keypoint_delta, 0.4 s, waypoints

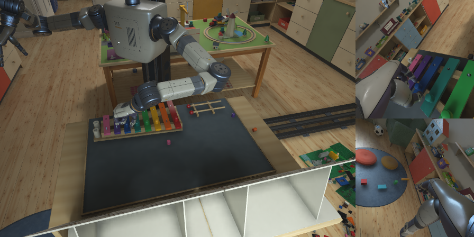R -736 468 935, 0 100 0, -48 0 -88, 96, tips 15 -12 123, 21 106 124, 4 106 125, -13 107 122, -28 104 102. L -214 639 690, -10 99 4, 96 11 -27, 14, tips 15 -27 124, 15 -67 126, 6 -43 71, -10 -40 62, -21 -39 57. Base. Camera 720, 0 66 75, 100 0 0

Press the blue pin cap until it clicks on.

R500500500 L505484499502501498502502498t500500500i499500500m500500502r500500503l500500502 B500500500
